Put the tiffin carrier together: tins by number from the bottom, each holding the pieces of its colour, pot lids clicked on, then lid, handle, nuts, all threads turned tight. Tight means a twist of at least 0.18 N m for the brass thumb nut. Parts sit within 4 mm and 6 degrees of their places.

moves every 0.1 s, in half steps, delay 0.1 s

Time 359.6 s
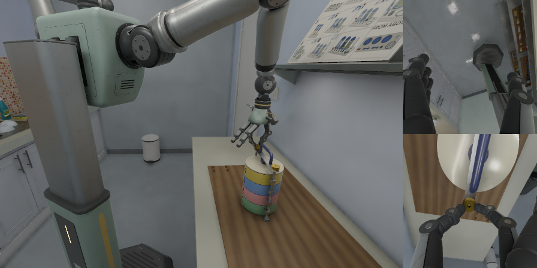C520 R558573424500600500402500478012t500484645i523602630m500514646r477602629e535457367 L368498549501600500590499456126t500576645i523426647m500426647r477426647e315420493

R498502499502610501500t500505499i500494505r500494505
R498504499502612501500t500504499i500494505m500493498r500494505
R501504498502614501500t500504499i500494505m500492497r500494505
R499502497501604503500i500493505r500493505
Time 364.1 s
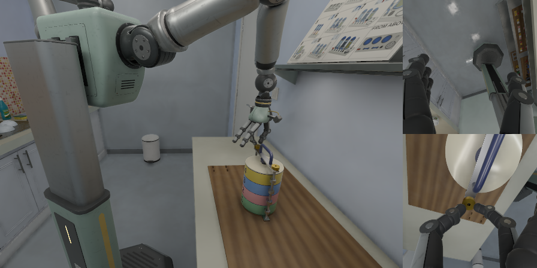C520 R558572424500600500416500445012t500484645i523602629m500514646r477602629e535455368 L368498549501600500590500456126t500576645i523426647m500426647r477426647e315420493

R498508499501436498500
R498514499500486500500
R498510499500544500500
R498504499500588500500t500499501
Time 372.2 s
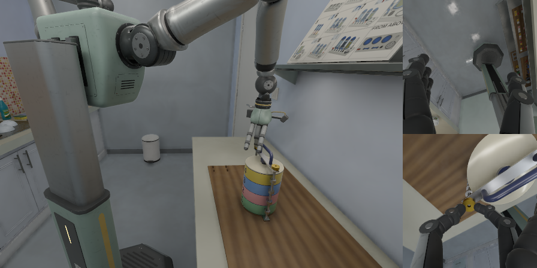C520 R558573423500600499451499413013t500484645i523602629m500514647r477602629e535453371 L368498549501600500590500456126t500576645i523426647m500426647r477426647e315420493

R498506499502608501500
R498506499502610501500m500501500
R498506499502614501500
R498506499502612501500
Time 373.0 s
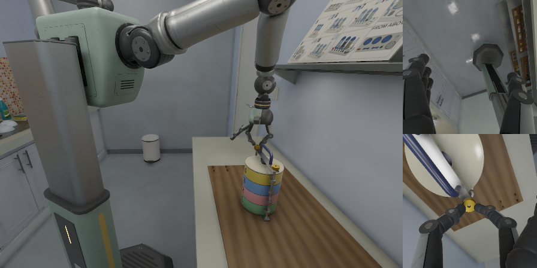C520 R558573424500600500413500549013t500484644i523602629m500515646r477602629e536461366 L368498549501600500590499456126t500576645i523426647m500426647r477426647e315420493

R499504497500566500500t500500501
R497504496500524500500
R496504498
hold
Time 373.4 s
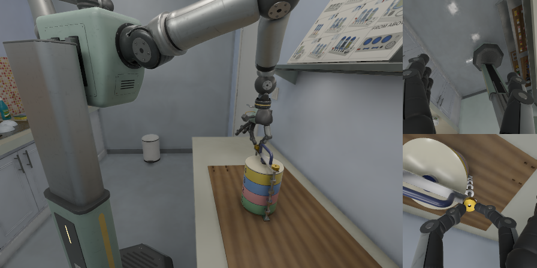C520 R558573424501600500446501584013t500485645i523602629m500515647r477602629e536462365 L368498549501600500590499456126t500576645i523426647m500426647r477426647e315420493

Rm500499500
R496496498
R496490498499494502500t500499500
R496490498499456502500t500499500
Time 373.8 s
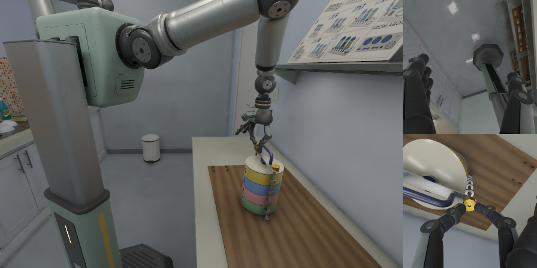C520 R558573424500600500446501584013t500484645i523602629m500515647r477602629e536462364 L368498549501600500590500456126t500576645i523426647m500426647r477426647e315420493

R497494496500414500500
R495498497500396500500
R495498497500392500500
R497498496500388500500
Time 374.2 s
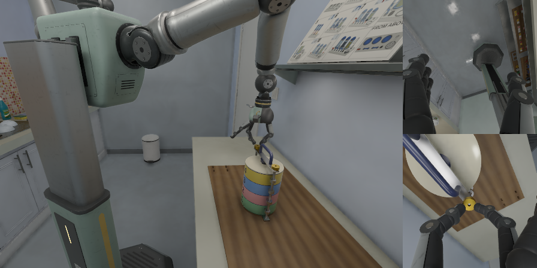C520 R557572424500600500407500536013t500484645i523602629m500514647r477602629e536460365 L368498549501600500590500456126t500576645i523426647m500426647r477426647e315420493

R499498497501388498500
R498498499501390498500
R499498497498390499500
R499498497498390499500e500480518
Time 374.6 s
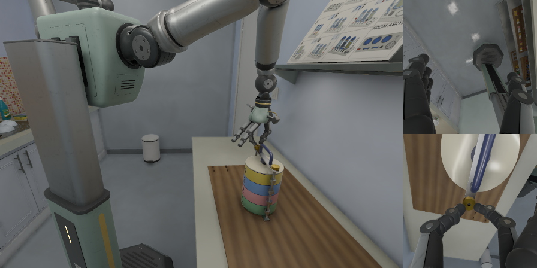C520 R558572424500600500417500445013t500483645i523602629m500514647r477602629e535455368 L368498549501600500590500456126t500576645i523426647m500426647r477426647e315420493

R497500496500398500500
R496506498500438500500
R498514499500486500500
R498510499501544498500
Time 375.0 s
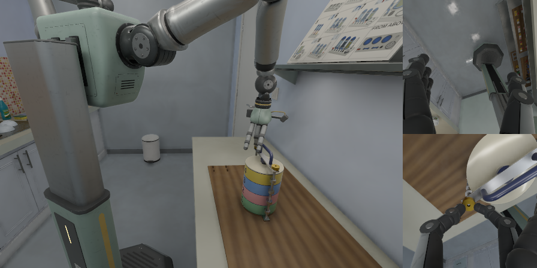C520 R558573424500600500451500413013t500484645i523602629m500515647r477602629e535453370 L368498549501600500590499456126t500576645i523426647m500426647r477426647e315420493

R496504498500590500500
R496504498502608501500
R499504497502612501500
R499504497500612500500
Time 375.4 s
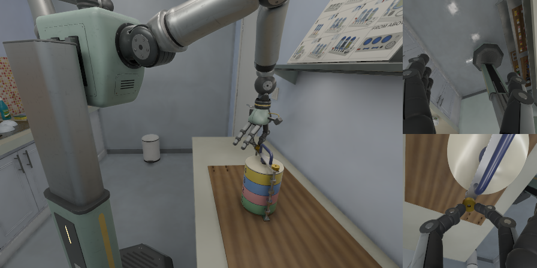C520 R557574424500600500409500458013t500484645i523602629m500515647r477602629e536456368 L368498549501600500590499456126t500576645i523426647m500426647r477426647e315420493

R499504497499612502500
R498504499502612501500
R496504498500612500500m500499499
R497504496499612502500
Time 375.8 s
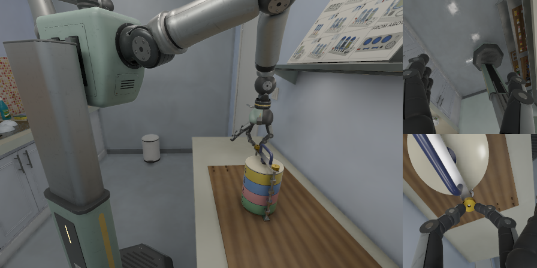C520 R558574424501600500408500539013t500484645i523602629m500515647r477602629e536460366 L368498549501600500590499456126t500576645i523426647m500426647r477426647e315420493

R499502497501606503500
R497494496502568501500
R497488496500516500500
R496488498498458499500m500499500
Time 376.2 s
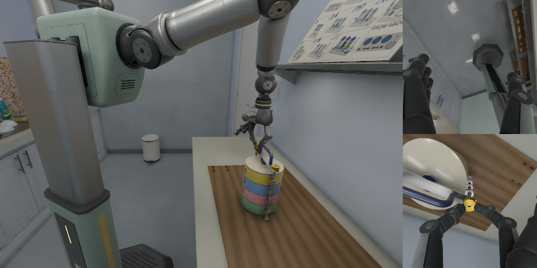C520 R558573424500600500445500583013t500484645i523602629m500515646r477602629e536462364 L368498549501600500590500456126t500576645i523426647m500426647r477426647e315420493

R496494498500414500500
R496498498500394500500m500500501
R496498498498390499500
R496498498498390499500
